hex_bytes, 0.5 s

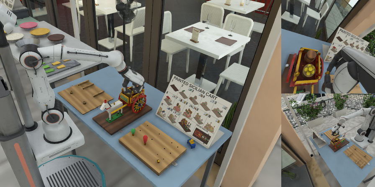R -21 869 1196, -9 100 -3, 96 10 25, 2, tips 24 49 154, 26 81 156, 9 64 89, -14 61 79, -31 60 72. Base. Camera 1048, 2 59 81, 100 -3 0

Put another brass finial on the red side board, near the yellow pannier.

88C7FD89D8147F580DFFF800800800800800800800800800800800800800800800800800800
